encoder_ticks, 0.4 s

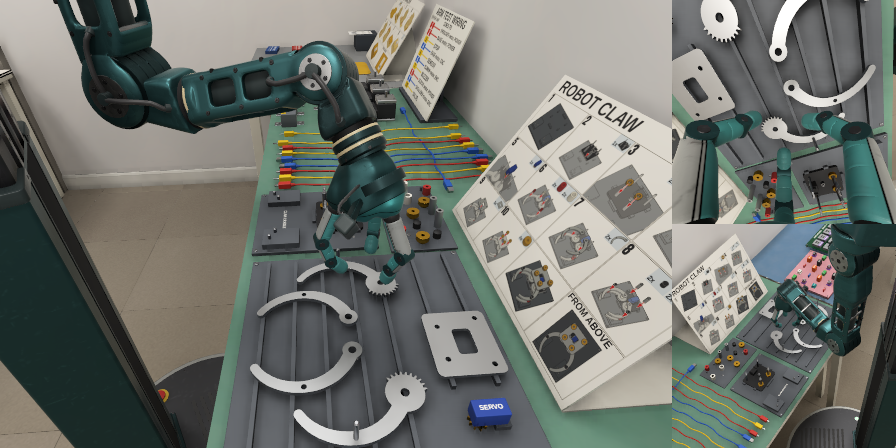R joints 46 -7 110 -23 -70 -144, 268 -254 90, 0 0 -100, -16 99 0, 52, tips 0 -38 152, 28 16 152, -28 16 152. Torso joints 811. Base. Camera 17 -581 446, 43 69 -58, 84 -54 -2
2575,1967,3300,1791,1254,406,52,0,-38,152,28,16,152,-28,16,152,811,0,0,2048

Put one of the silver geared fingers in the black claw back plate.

2691,2029,3236,1856,1296,293,52,0,-35,152,30,18,152,-30,18,152,811,0,0,2048
